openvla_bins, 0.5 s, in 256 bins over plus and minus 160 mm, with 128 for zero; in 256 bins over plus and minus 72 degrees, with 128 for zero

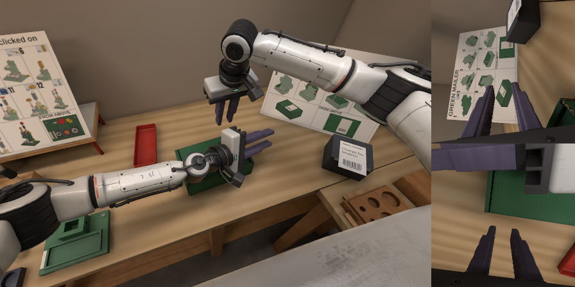R 27 -78 590, -8 47 88, -92 30 -24, 26. L 161 -17 570, 81 -29 50, 0 86 50, 30. Base. Head -17 51. Camera 552, 0 -63 -77

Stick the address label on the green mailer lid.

128 128 128 128 128 128 52 128 128 128 128 128 128 60 128 128 122 128 128
